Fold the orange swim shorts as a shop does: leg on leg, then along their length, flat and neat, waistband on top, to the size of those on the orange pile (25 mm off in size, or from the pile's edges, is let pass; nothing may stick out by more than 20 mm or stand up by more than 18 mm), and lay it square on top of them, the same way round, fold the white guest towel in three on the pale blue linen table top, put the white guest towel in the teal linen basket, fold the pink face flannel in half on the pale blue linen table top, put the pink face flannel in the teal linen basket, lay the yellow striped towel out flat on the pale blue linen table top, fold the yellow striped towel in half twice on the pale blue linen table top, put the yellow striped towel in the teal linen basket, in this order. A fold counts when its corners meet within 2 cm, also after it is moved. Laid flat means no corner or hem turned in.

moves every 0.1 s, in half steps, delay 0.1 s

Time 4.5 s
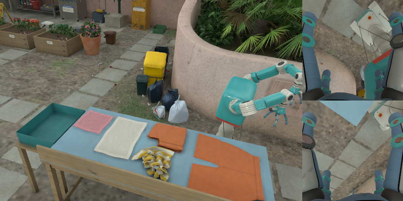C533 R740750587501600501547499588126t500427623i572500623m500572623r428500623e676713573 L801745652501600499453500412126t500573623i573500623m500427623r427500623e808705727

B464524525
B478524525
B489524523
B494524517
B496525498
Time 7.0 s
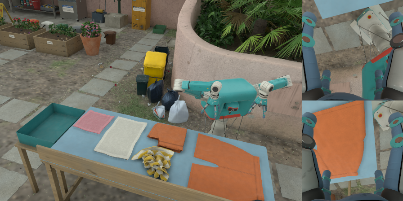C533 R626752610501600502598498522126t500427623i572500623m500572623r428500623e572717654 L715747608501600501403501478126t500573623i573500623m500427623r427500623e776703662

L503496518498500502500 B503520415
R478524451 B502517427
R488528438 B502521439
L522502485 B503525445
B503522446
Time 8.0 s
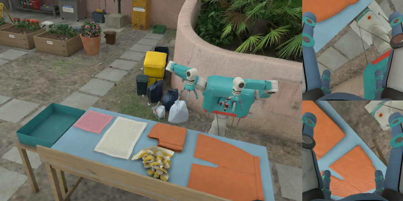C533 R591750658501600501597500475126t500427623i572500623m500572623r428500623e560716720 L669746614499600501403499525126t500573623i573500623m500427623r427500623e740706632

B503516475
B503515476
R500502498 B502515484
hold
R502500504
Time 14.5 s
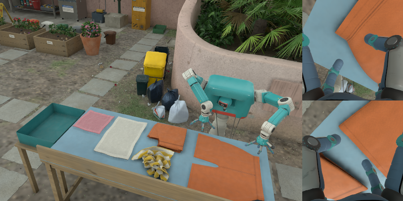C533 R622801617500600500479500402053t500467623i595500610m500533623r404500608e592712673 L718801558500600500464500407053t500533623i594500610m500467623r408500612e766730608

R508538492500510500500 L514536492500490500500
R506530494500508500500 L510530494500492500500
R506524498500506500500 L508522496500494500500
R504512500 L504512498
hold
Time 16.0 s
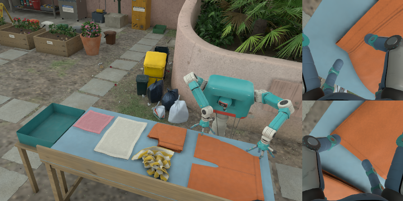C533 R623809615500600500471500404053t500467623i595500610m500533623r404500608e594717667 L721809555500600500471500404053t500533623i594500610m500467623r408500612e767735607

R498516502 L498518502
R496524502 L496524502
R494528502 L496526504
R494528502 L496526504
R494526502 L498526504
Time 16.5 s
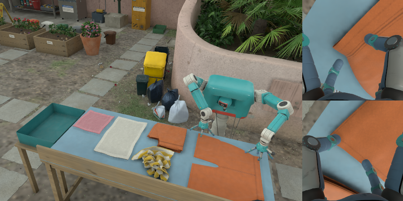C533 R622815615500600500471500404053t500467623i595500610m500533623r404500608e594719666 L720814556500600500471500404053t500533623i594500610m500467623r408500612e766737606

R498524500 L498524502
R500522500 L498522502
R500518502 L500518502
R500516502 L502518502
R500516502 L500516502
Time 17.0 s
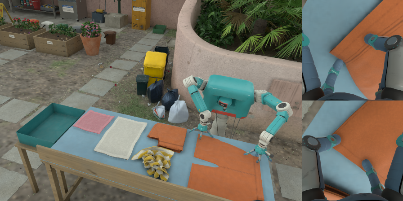C533 R622820615500600500471500404053t500467623i595500610m500533623r404500608e594723664 L719820556500600500471500404053t500533623i594500610m500467623r408500612e766740605

R500514502 L500514500
R500510502 L500510500
R500508502 L500506502
R500508502m500501500 L500504502
R500508502500500500500 Le494490502
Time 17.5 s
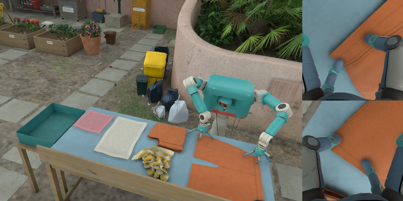C533 R622822615500600500471500404052t500467623i595500610m500532623r404500608e594724663 L719823556499600500471500404053t500533623i594500610m500467623r408500612e765742605

Rm500502501
hold
Rm500503501
hold
Rt500501501m500503502 L500506500
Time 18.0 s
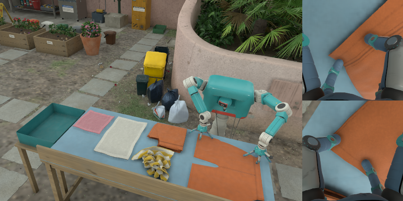C533 R622822615500600499471499404052t500467623i595500610m500532622r404500608e594724663 L719823556500600500471500404053t500533623i594500610m500467623r408500612e764741605

Rm500504502 L500508500
hold
Lt500500501
hold
hold
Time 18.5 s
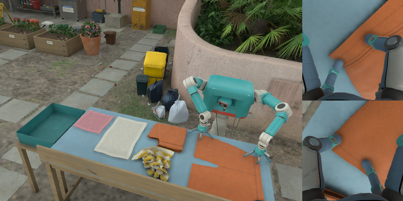C533 R622822615500600499471499404052t500467624i595500610m500532623r404500608e594724663 L719823556499600500471500404053t500533623i594500610m500467623r408500612e764742605

R500508500t500506500i501500499m500497501 L500506500t500495500m500505500
R500508498m500496501 L500506498t500494500
R500508496t500506499m500495500 L500506496t500494500m500505500
R500508498t500506499m500495500 L500506498t500494500m500505500
R500508498t500506500m500495500 L500506498t500494500m500505500
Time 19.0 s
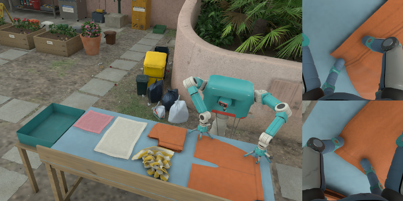C533 R621822614500600499471499404041t500473623i594500610m500528623r404500608e594724663 L719823555499600500471499404044t500528624i594500610m500471623r408500612e764742605

R500506498 L500506498t500494500m500505500
R498506498t500505500m500496500 L500508498t500493499m500505500
Rt500505500m500496501 L500508498t500493499m500505500
R498506498t500505500m500496501 L500506498t500494500m500505500
R498506498t500505500m500496500 L500506496t500495500m500505500
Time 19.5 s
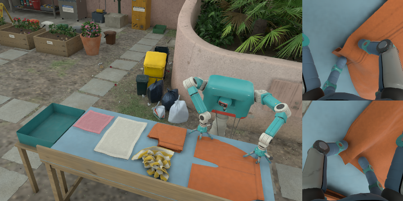C533 R621822613500600499471499404028t500481623i594500610m500523623r404500608e594725663 L718823554499600500471499404030t500520623i594500610m500476623r408500612e763743604

R500508498t500505500m500495500 Lt500494500m500506500
R500508498t500505500 L500506498t500494500m500506500
R498506498t500505500m500496501 L500508496t500494499m500506499
R498506498t500505500m500496501 L500508496t500494499m500506499
R498508496t500505500m500496500 L500506498t500494500m500506500
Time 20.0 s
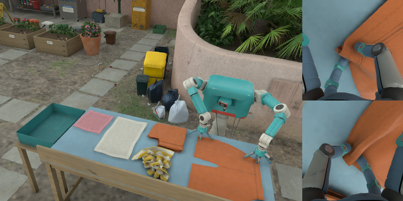C533 R621822612500600500471500404015t500488624i594500610m500517623r404500608e594726662 L718823552499600500471500404016t500513623i595500610m500483623r408500612e762744604

R498508498t500506500m500495500 L502506498t500495500m500505500
R498508498t500506499m500495500 L502506496t500494500m500506500
R498508498t500506499m500495500 L502508496t500494499m500506499
R498508498t500506499m500495500 L502508496t500493499m500507499
R498508498t500503500m500495500 L502508496t500494497m500509496
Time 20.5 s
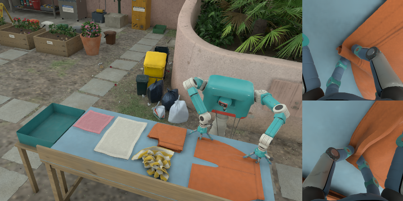C533 R620822610500600499471499404003t500495624i594500610m500511623r404500608e594727662 L718823551499600500471500404006t500506624i595500610m500487625r408500612e761744604

Rt500510494i501500499m500487493r500500501 Lt500485491i499500500m500522487r498500498
R498510498t500520487i498500501m500475483r502500502 Lt500478484i497500503m500533476r501500501
Rt500526480i496500503m500467472r505500504 Lt500476481i495500504m500536472r503500503
Rt500525481i495500504m500467473r505500504 Lt500476482i495500504r504500503
Ri496500503r505500504 Li495500504r504500503
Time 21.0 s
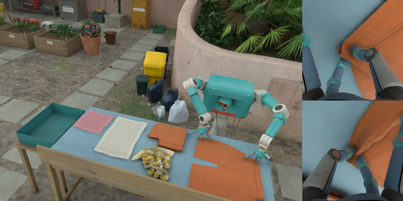C533 R620822610500600500471500404000t500496624i589500614m500510623r407500611e594727662 L718823551499600500471500404002t500504623i590500614m500488624r410500614e760745604

R498508502i497500502r505500504 Li495500503m500535473r504500503
Rr505500504
Rr506500504 Li498500501
Rr506500504 L502508500i495500503
Ri502500499r506500503 Li494500503
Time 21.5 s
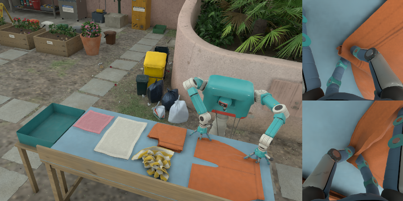C533 R620822610500600500471500404000t500496624i583500619m500510623r414500617e594727662 L718823551499600500471500404002t500504623i584500618m500488624r415500617e760745604

R498502502r506500503 L502502500
R498496502r506500503 L502496500
R500486502r505500503 L502488500i496500502
R500478504r504500502 L502478502
R500476504 L502474502
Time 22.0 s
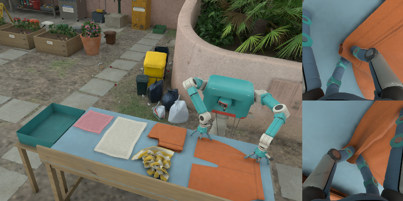C533 R620820610500600500471500404000t500496624i585500618m500510623r423500621e593726662 L718821551500600500471500404002t500504623i577500621m500488624r415500617e760744604

R502478504 L500476502
R502478502e504480508 L500478502
R500476502 L502476502
R500476504 L502476502
R500478504 L500476502
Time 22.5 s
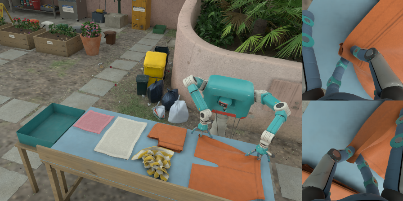C533 R620813610500600500471500404000t500496624i585500618m500510623r425500622e593722665 L718814551500600500471500404002t500504623i575500622m500488624r415500617e761740605

R500482502 L500480502
R502486502 L502486502
R502492502 L502494502
hold
hold
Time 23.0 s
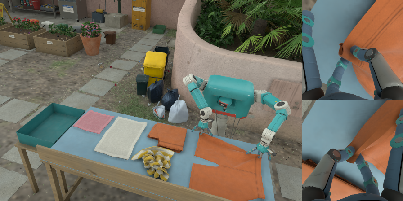C533 R620809610500600500471500404000t500496624i585500618m500510623r425500622e593720666 L718810551500600500471500404002t500504623i575500622m500489624r415500617e762738605

hold
L500500502
hold
hold
hold
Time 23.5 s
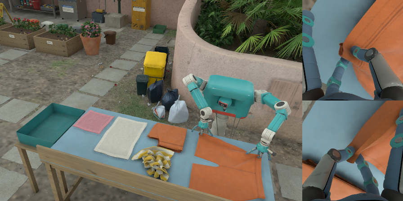C533 R620809610500600500471500404000t500496624i585500618m500510623r425500622e593720666 L718810551500600500471500404002t500504623i575500622m500489624r415500617e761738605

R502500510 L502500508
R505500516 L507500516
R505498522 L509500522
R507498526 L509500526
R509498532 L511502532
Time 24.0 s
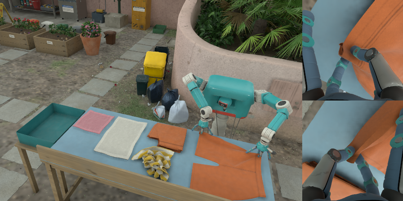C533 R621809614500600500471500404000t500496624i585500618m500510623r425500622e592718667 L719810554500600500471500404002t500504623i575500622m500489624r415500617e764736606

R509498536e501476516 L513500536
R511496538 L513500538
R511496540 L513500540
R511498542 L513500542500498498500
R511498542 L513498540
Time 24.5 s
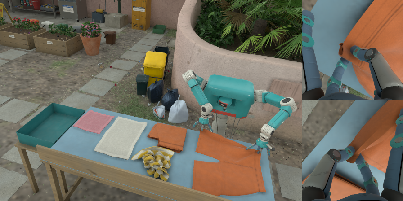C533 R624808623500600500471500404000t500496624i585500618m500510623r425500622e592713671 L722810564500600500471500404002t500504623i575500622m500489624r415500617e771732608

R511496542 L513500540500500500500
R511496540 L515502542
R511496540 L513500542
R511498540e489492518 L513500540
R511496540e489492518 L513500540
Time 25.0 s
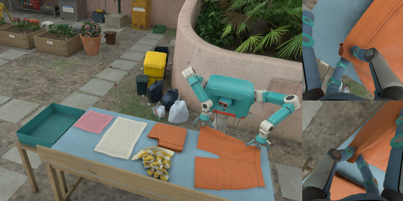C533 R627807634500600500471500404000t500496624i585500618m500510623r425500622e591709676 L725809575500600500471500404002t500504623i575500622m500489624r415500617e779727612

R511498542e495488518 L513500540
R511496542 L513500542
R511496542 L515500542
R511498540 L513500540e516482515
R511498540500500502500 L513502540500500498500
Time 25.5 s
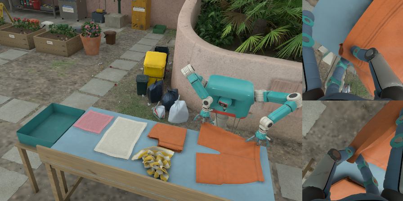C533 R630805644501600500471500404000t500496624i585500618m500510623r425500622e589706680 L728809585499600500471500404002t500504623i575500622m500489624r415500617e785725615

R511498540 L513500542
R511496540 L513500542
R511496540 L513500540
R511498542 L513502540
R511498540 L513500538
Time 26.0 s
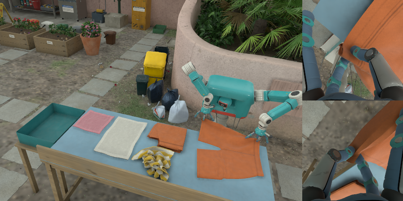C533 R633804654500600500472500404000t500496624i585500618m500510623r425500622e591702684 L731809596500600500471500404002t500504623i575500622m500489624r415500617e790722619

R511498538 L513500538
R509498534e509484516 L511500534
R507498528e508484514 L509502528
R507500522 L507502522
R505502518 L505502516
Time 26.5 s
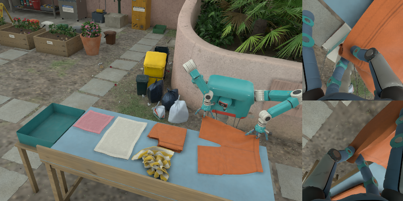C533 R636803663500600500471500404000t500496624i585500618m500510623r425500622e593698687 L734809605500600500471500404002t500504623i575500622m500489624r415500617e794721622

L504502510
R500500504 L502500504
hold
R500502502
hold
hold
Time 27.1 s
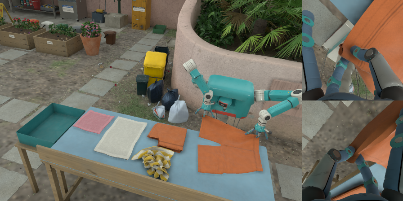C533 R636803665500600500471500404000t500496624i585500618m500510623r425500622e593697687 L734809606500600500471500404002t500504623i575500622m500489624r415500617e795720622

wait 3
R500492498 L500498500
R500482494 L500494498
R498476490 L500490494
R498472488 L500488492
R497464482 L500484490500498500500
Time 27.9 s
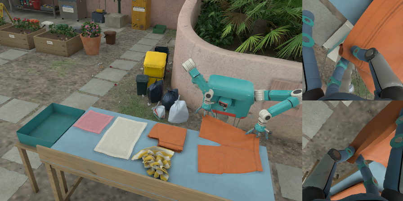C533 R636800663500600500471500404000t500496624i585500618m500510623r425500622e591697690 L734807606500600500471500404002t500504623i575500622m500489624r415500617e795720623

R495458478500498500500 L498482490
R493456472 L498482486
R493454468 L495482484
R495454464500498500500e498494514 L497482484
R495456462 L497482482500498500500
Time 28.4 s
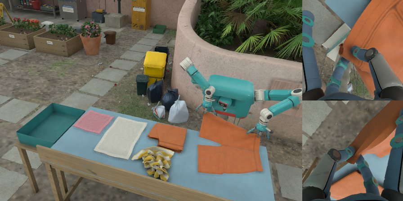C533 R635788656500600500472500404000t500496624i585500618m500510623r425500622e587697695 L734802602500600500472500404002t500504623i575500622m500489624r415500617e795719623

R493460462 L497482482
R491462460 L495484480
R491464458500498500500 L495486480
R491466456 L495486480498498500500
R491468454 L495488478e490490500
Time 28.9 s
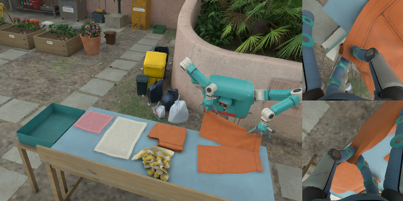C533 R632776645500600500473500404000t500496624i585500618m500510623r425500622e587697695 L732798596500600500473500404002t500504623i575500622m500489624r415500617e794718623

R490470452 L495488478
R490474450 L495490478500498500500
R490476450500498500500e517502479 L495492478
R490478450 L495494476
R490480450498498500500 L495494476
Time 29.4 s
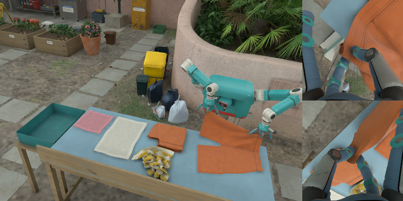C533 R629768631500600501474501403000t500496624i585500618m500510623r425500622e590698689 L731794590500600500475500403002t500504623i575500622m500489624r415500617e791717622

R490484448 L495494476500498500500
R488488448 L495496478
R488492448 L495498476
R488494446500498500500e523512467 L495498476
R488496446 L495500476
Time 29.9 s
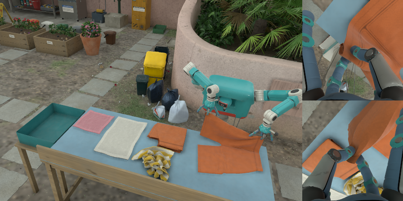C533 R626764617500600500475500403000t500496624i585500618m500510623r425500622e594702681 L730793583500600500475500403002t500504623i575500622m500489624r415500617e788718620

R490498448 L495500476500498502500
R488502448 L495502476
R490504448498498500500 L495504478
R490506450 L495504480
R491506456 L495504480498498500500
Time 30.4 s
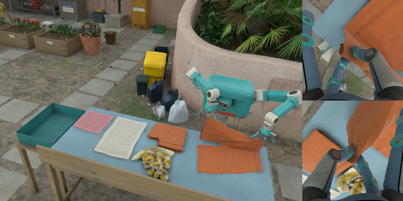C533 R623764602500600500476500403000t500496624i585500618m500510623r425500622e600708670 L728793576500600500476500403002t500504623i575500622m500489624r415500617e784720617

R493508464 L497504482
R495508470 L498504486
R495508476 L498504490
R495506482 L500504492
R498504492
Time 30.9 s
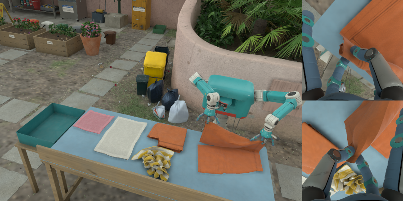C533 R621765592500600500477500403000t500496624i585500618m500510623r425500622e605716663 L727794571500600500477500403002t500504623i575500622m500489624r415500617e781722615

hold
R500500502500498500500
hold
hold
hold
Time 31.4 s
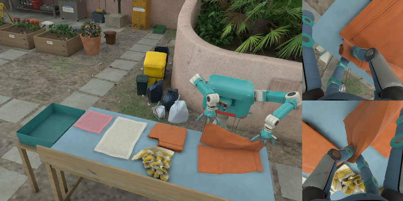C533 R620766590500600500478500403000t500496624i585500618m500510623r425500622e606717661 L727794570500600499477499403002t500504623i575500622m500489624r415500617e781722615

L500500502
R500500506 L498500504 B501500501
R500500510e500488508 L500502506 B502500502
R500500512500502500500 L500502510e498490504 B504500503
R502500514 L502500512 B506500505
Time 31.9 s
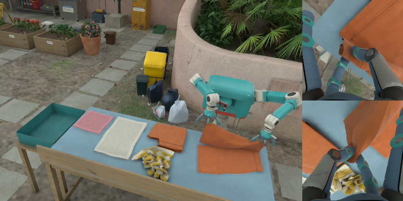C533 R620766591500600500478500403000t500496624i585500618m500510623r425500622e606716662 L727794570500600499477499403002t500504623i575500622m500489624r415500617e781722615

R501502516 L500500514 B507500508
R501502522 L503502518 B508500509
R501498528500502500500 L501500520500502500500 B509501509
R497498530 L497500520500504500500 B511501508
R493502534500504500500 L493502520 B512502508
